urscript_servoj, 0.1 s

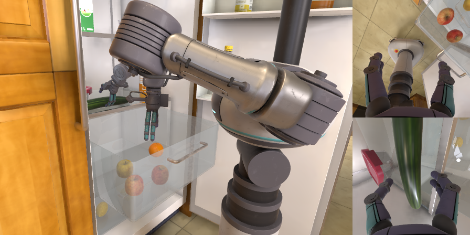R joints 114 12 -17 54 -2 -16 -158, 539 -374 789, 61 -34 -71, -59 41 -70, 59, tips 0 -35 96, 8 35 97, -8 35 97. L joints 112 4 76 99 110 75 -1, 273 -41 789, 0 0 -100, 0 -100 0, 83, tips 0 50 96, 8 -49 97, -8 -49 97. Torso joints 145. Camera 173 512 1003, 7 -95 -30, -100 -9 4
servoj([1.9876, 0.2011, -0.2890, 0.9420, -0.0422, -0.2878, -2.7529]) # right
rq_move(75) # right
set_thumb([0.000, -0.035, 0.096]) # right
set_index([0.008, 0.035, 0.097]) # right
set_middle([-0.008, 0.035, 0.097]) # right
servoj([1.9477, 0.0658, 1.3232, 1.7201, 1.9216, 1.3114, -0.0090]) # left
rq_move(0) # left
set_thumb([0.000, 0.050, 0.096]) # left
set_index([0.008, -0.049, 0.097]) # left
set_middle([-0.008, -0.049, 0.097]) # left
set_torso([0.145])

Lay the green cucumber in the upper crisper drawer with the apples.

servoj([1.8855, 0.2225, -0.2760, 0.7768, -0.0371, -0.3535, -2.7427]) # right
rq_move(103) # right
set_thumb([0.000, -0.030, 0.096]) # right
set_index([0.008, 0.031, 0.097]) # right
set_middle([-0.008, 0.031, 0.097]) # right
